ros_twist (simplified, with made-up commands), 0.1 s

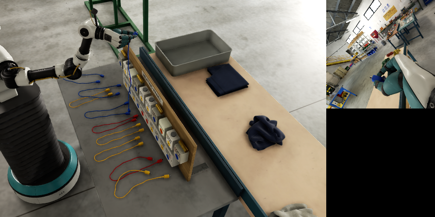R 523 -625 695, 95 -27 -17, -27 -96 0, 3, tips 17 33 124, 17 58 126, 7 45 62, -10 43 56, -22 42 51. Base. Camera -226 -1647 1506, 48 50 -72, 75 -66 4

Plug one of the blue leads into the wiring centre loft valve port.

twist: {linear: {x: -0.004, y: -0.021, z: -0.007}, angular: {x: 0.00, y: 0.00, z: 0.00}}
gripper: {position: 0.000}
thumb: {thumb_x: 0.000, thumb_y: 0.000, thumb_z: 0.000}
index: {index_x: 0.000, index_y: 0.000, index_z: 0.000}
middle: {middle_x: 0.000, middle_y: 0.000, middle_z: 0.000}
ring: {ring_x: 0.000, ring_y: 0.000, ring_z: 0.000}
little: {little_x: 0.000, little_y: 0.000, little_z: 0.000}
cmd_vel: {linear: {x: -0.021, y: -0.098}, angular: {z: 0.00}}
